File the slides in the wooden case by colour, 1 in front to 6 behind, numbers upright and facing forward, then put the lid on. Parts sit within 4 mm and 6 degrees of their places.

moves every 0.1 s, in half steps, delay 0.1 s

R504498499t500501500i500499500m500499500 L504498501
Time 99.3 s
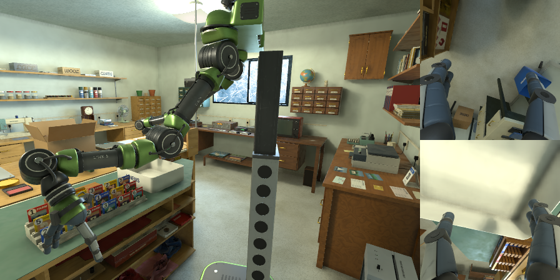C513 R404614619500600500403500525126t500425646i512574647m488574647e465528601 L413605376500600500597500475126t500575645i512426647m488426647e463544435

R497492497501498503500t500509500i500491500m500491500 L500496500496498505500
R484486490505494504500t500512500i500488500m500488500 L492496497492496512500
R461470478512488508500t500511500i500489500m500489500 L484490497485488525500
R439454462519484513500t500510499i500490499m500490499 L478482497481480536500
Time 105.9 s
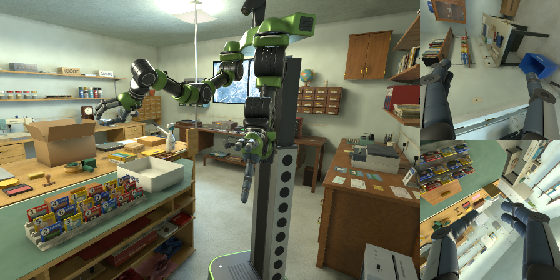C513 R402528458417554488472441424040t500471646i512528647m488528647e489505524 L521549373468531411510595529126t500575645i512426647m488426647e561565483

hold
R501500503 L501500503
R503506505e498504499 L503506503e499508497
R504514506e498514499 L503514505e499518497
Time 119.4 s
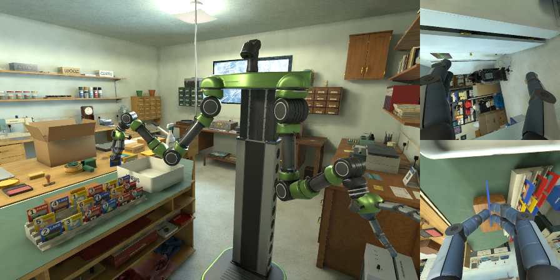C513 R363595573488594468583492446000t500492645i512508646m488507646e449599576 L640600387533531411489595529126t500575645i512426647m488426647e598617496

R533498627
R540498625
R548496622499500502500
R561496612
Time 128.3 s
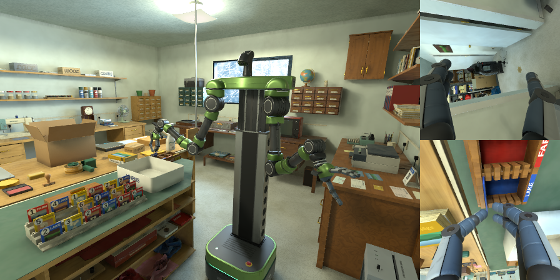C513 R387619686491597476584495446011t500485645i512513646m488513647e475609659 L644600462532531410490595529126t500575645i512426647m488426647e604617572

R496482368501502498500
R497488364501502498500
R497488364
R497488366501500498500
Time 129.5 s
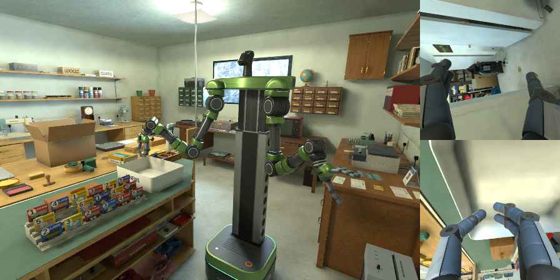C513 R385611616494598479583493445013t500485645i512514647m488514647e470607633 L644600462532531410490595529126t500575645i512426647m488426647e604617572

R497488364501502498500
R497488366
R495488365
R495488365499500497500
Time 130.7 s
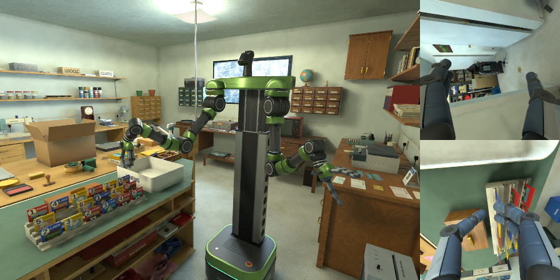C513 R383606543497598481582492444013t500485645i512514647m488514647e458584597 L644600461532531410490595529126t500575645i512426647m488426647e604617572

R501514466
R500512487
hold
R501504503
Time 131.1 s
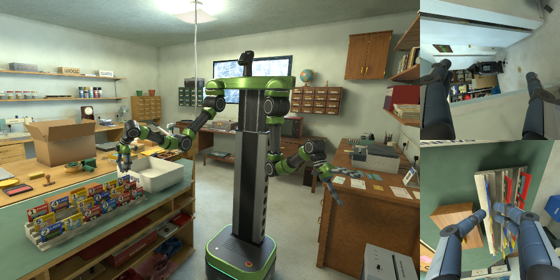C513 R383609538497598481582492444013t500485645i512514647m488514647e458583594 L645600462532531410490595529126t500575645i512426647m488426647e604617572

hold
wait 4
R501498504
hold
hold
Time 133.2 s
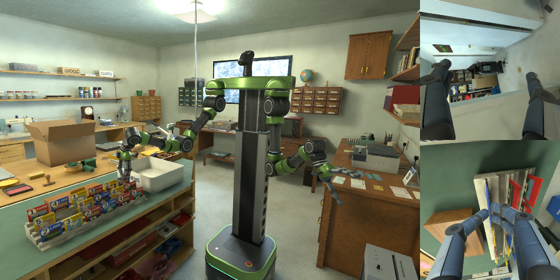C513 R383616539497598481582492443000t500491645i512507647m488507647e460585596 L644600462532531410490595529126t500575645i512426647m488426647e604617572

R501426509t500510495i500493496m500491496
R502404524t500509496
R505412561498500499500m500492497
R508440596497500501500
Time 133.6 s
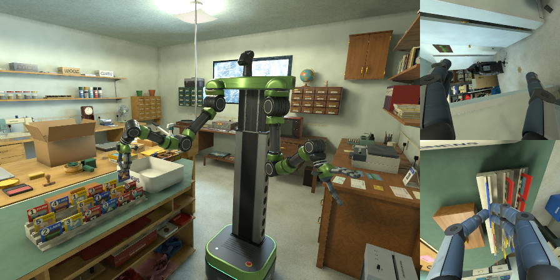C513 R383603542497598481582492443000t500491645i512507646m488507647e458583596 L644600461532531410490595529126t500575645i512426647m488426647e604617572

R511472624497500501500
R511490635497500501500
R512498639497500501500
R511502637497500501500
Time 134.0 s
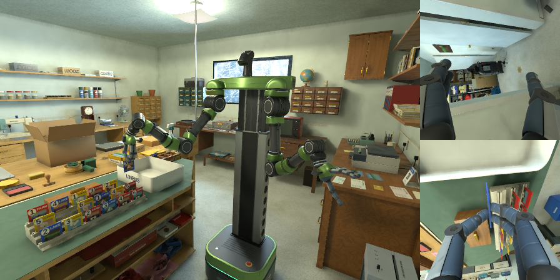C513 R385600564496598479582491443000t500491645i512507646m488507647e460593608 L644600462532531410490595529126t500575645i512426647m488426647e604617572

R511502637497500501500
R511502637497500501500
R513500637497500501500
R513500637497500503500
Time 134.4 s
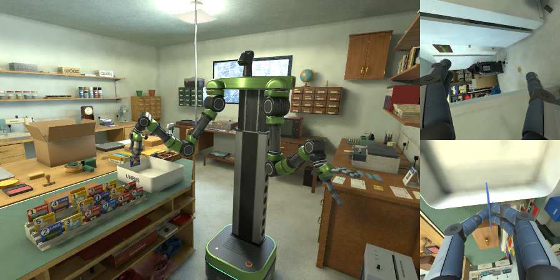C513 R386601588495597477582491444000t500491645i512507646m488507647e463600621 L644600462532531410490595529126t500575645i512426647m488426647e604617572

R513500637
R511502637
R511502637497498501500
R511502637
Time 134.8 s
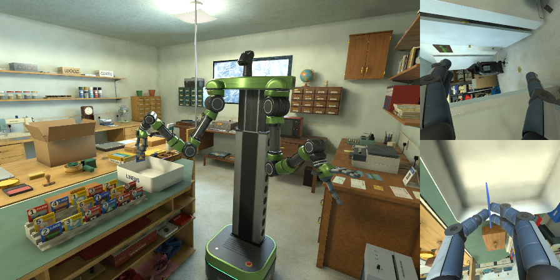C513 R388601612494597475582491444000t500491645i512507646m488507647e466605632 L644600462532531410490595529126t500575645i512426647m488426647e604617572

R513500637497500503500
R513500637
R513500637497500503500
R513502635
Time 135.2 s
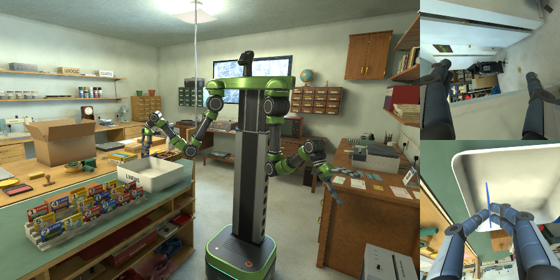C513 R389601635492596473582491444000t500491645i512507646m488507647e469607643 L644600462532531410490595529126t500575645i512426647m488426647e604617572

R511502635497500503500
R511500637
R513500637497500503500
R513500637
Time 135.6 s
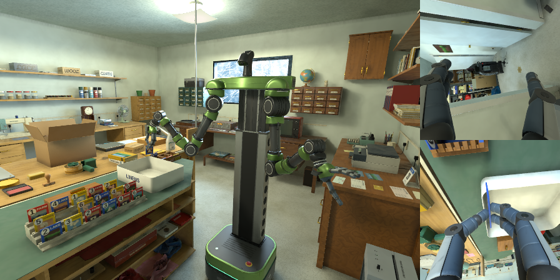C513 R391602659491595471583491445000t500491645i512507646m488507647e470607653 L644600462532531410490595529126t500575645i512426647m488426647e605617572

R513500637497500503500
R511504635
R511526622
R511550605499500502500
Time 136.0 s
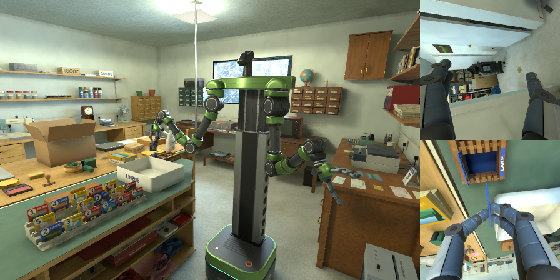C513 R392603682490595470583491445000t500491645i512507646m488507647e471606663 L644600462532531410490595529126t500575645i512426647m488426647e604617572

R509564568
R505562535
R503546510
R502526501
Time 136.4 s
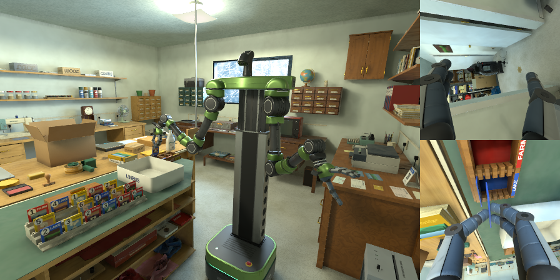C513 R393614691489594469583491445000t500491645i512507646m488507647e475608664 L644600462532531410490595529126t500575645i512426647m488426647e604617572

hold
hold
R502500501
hold
hold
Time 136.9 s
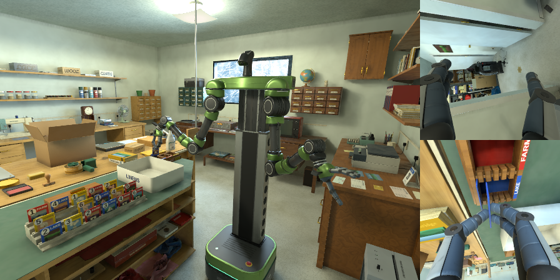C513 R393615691489595469583492445000t500491645i512507646m488507647e476608664 L644600462532531410490595529126t500575645i512426647m488426647e604617572

hold
hold
R503498499
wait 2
R504506501499498504500
R504514501498494506500
R504520501
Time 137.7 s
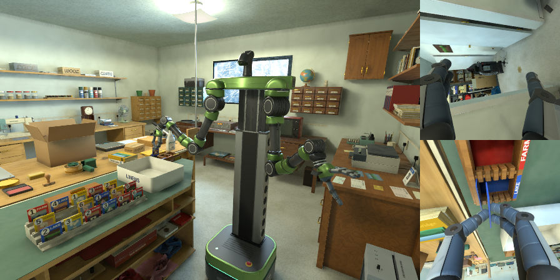C513 R393616690488594469584493446000t500491645i512507646m488507647e477609663 L644600462532531410490595529126t500575645i512426647m488426647e604617572

R504520501
R505518504499500502500
R506512506
R504510506502500501500
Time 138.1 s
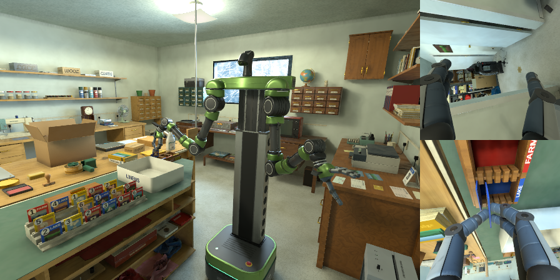C513 R393620691488594468585493447000t500491645i512507646m488507647e480610663 L644600462532531410490595529126t500575645i512426647m488426647e604617572

R501510503505500497500
R499516496510500495500
R499520491513500494500
R498524489515500494500
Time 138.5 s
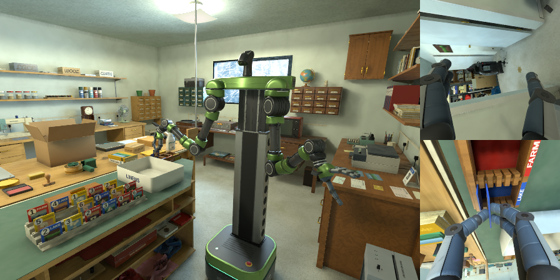C513 R393622691490596473584494447000t500491645i512507646m488506647e480610661 L644600462532531410490595529126t500575645i512426647m488426647e605617572

R498524489516500495500
R497522490514500496500
R498516493510500497500
R499510496505500497500
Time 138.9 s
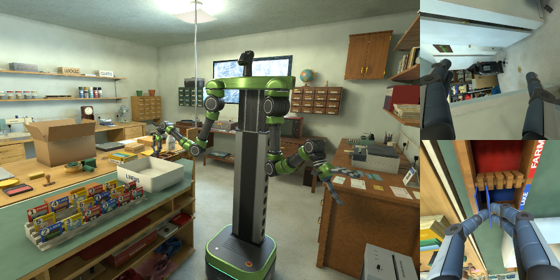C513 R392626689492598480584496446000t500491645i512507646m488507647e481611658 L644600462532531410490595529126t500575645i512426647m488426647e604617572

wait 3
R502498501t500506498i500495498m500493497
R502496501t500502499i500498499m500498499
Rt500499500i500501500m500501500
R502492501
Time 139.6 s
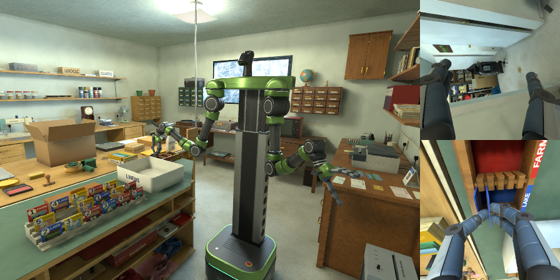C513 R392627689493598482584496446000t500490645i512507646m488507647e481611658 L644600462532531410490595529126t500575645i512426647m488426647e604617572

R502478501t500499500i500502500m500502500
R501462496t500498500i500503500m500503500
R499442477t500495500i500505500m500507500
R498432449
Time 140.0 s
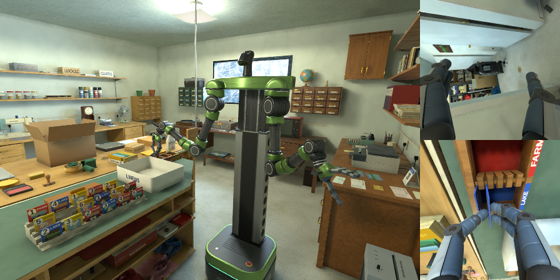C513 R392623688493598482584496446004t500488645i512510646m488509647e479610659 L644600462532531410490595529126t500575645i512426647m488426647e605617572

R495446414498500499500t500497500
R493468390i500502501
R494486375
R493492371498502499500
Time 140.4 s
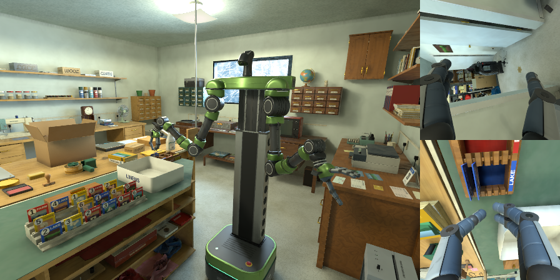C513 R391615673493598481584496446012t500485645i512513646m488515647e477610654 L644600462532531410490595529126t500575645i512426647m488426647e604617572

R493494371496502501500
R493494371
R492494373
R493494371
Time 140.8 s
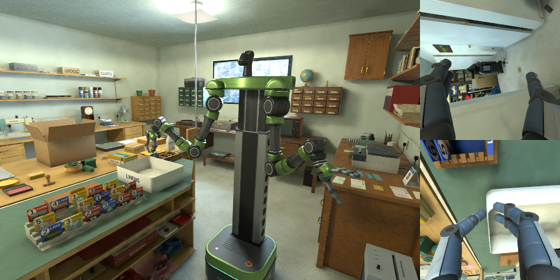C513 R390614651493598480584495445013t500485645i512514647m488515647e477611646 L644600462532531410490595529126t500575645i512426647m488426647e604617572

R493494371497500501500
R493494371
R492494373496500501500
R490494372
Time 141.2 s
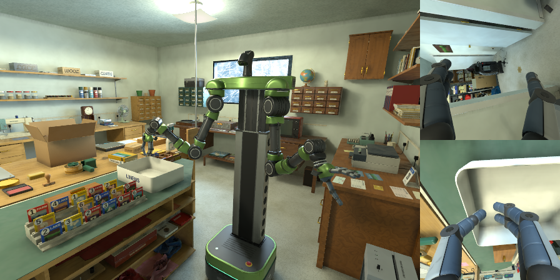C513 R388613628492598479584495445013t500485645i512514647m488515647e475610638 L644600462532531410490595529126t500575645i512426647m488426647e604617572

R490494372
R493494371498502499500
R493494371496502499500
R493494371
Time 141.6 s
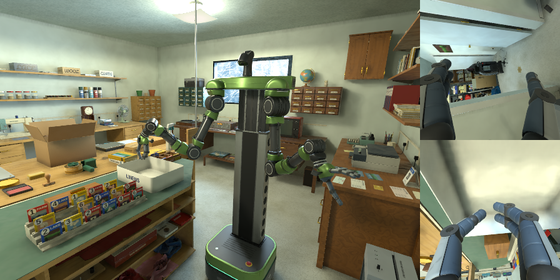C513 R387612605492597478583494445013t500485645i512514647m488515647e471607630 L644600462532531410490595529126t500575645i512426647m488426647e604617572

R492492373
R492494373497500501500
R492494373
R492494373497500501500
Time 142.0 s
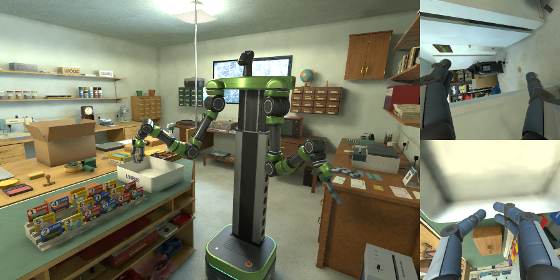C513 R385612582492597477583493445013t500485645i512514647m488515647e467603619 L644600462532531410490595529126t500575645i512426647m488426647e604617572

R493492371496500501500
R490492372
R490492372496502501500
R492492373
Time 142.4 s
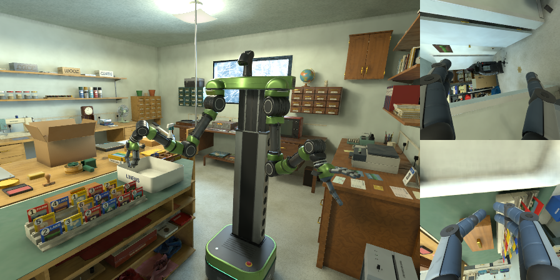C513 R384611560492597476583493445013t500485645i512514647m488515647e463595608 L644600462532531410490595529126t500575645i512426647m488426647e604617572

R492494373
R493492371497500501500
R492492373
R492492373495500503500
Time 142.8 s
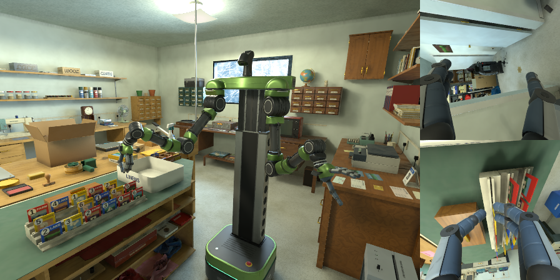C513 R382610537492596475583492444013t500485645i512514647m488515647e460584595 L644600462532531410490595529126t500575645i512426647m488426647e604617572

R494494375
R493494384
R495494408
R497496435
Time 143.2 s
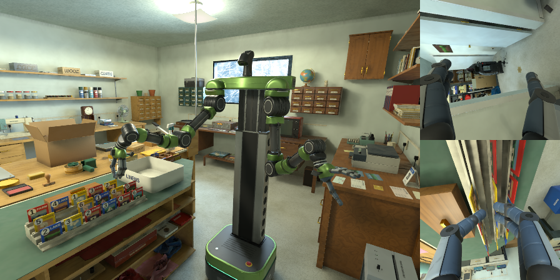C513 R381609513492596473583492444013t500485645i512514647m488515647e457569583 L644600461532531410490595529126t500575645i512426647m488426647e604617572

R498498468
hold
hold
hold
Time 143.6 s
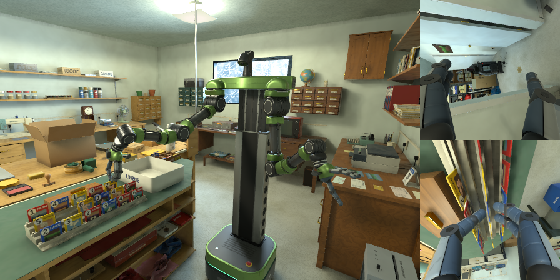C513 R381609509491596473583492444013t500485645i512514647m488515647e456564580 L645600462532531410490595529126t500575645i512426647m488426647e604617572

R501498503
hold
R501498503
R499498504
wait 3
